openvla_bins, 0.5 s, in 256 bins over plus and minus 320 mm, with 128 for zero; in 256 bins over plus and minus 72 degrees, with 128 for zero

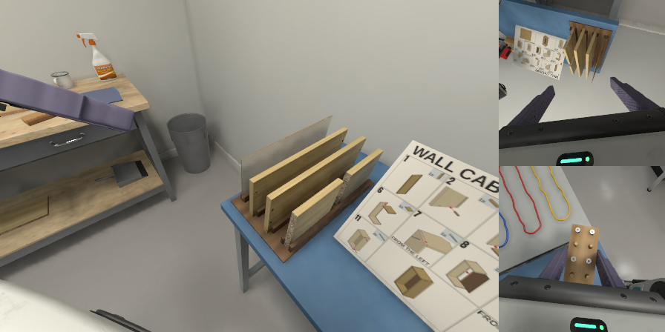R 552 484 24, 3 97 24, -100 5 -5, 60. L -187 -64 277, 78 18 60, -58 -14 80, 128. Base. Camera 501, 0 -74 -68

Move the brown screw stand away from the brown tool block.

125 124 171 127 118 118 99 128 128 128 128 128 128 255 128 128 128
